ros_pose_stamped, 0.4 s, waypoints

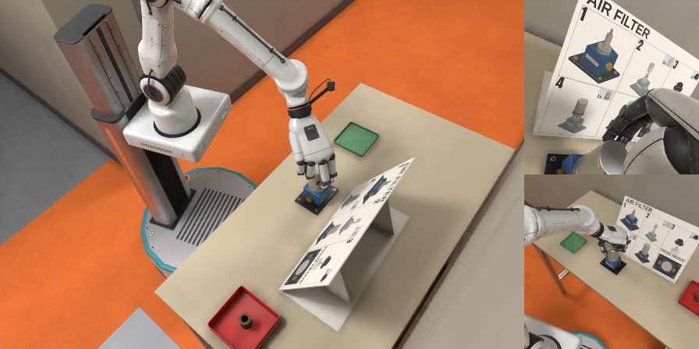R 605 -86 136, -3 0 -100, 69 -72 -1, 57, tips 21 27 177, 33 105 178, 9 105 178, -14 57 94, -30 55 85. Base. Camera 809 -790 1103, -29 53 -80, 92 38 -9
pose: {position: {x: 0.6047, y: -0.0855, z: 0.1359}, orientation: {x: -0.928, y: -0.373, z: 0.013, w: 0.003}}
gripper: {position: 0.0572}
thumb: {thumb_x: 0.0210, thumb_y: 0.0268, thumb_z: 0.1766}
index: {index_x: 0.0333, index_y: 0.1055, index_z: 0.1782}
middle: {middle_x: 0.0094, middle_y: 0.1052, middle_z: 0.1779}
ring: {ring_x: -0.0137, ring_y: 0.0573, ring_z: 0.0939}
little: {little_x: -0.0300, little_y: 0.0552, little_z: 0.0849}
base: {forward: 0.0000, left: 0.0000, turn_left: 0.000}

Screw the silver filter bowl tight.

pose: {position: {x: 0.6043, y: -0.0857, z: 0.1375}, orientation: {x: -0.919, y: -0.394, z: 0.005, w: 0.000}}
gripper: {position: 0.0321}
thumb: {thumb_x: 0.0220, thumb_y: 0.0424, thumb_z: 0.1749}
index: {index_x: 0.0329, index_y: 0.0968, index_z: 0.1770}
middle: {middle_x: 0.0084, middle_y: 0.0969, middle_z: 0.1768}
ring: {ring_x: -0.0137, ring_y: 0.0573, ring_z: 0.0899}
little: {little_x: -0.0296, little_y: 0.0557, little_z: 0.0813}
base: {forward: -0.0001, left: 0.0001, turn_left: 0.000}
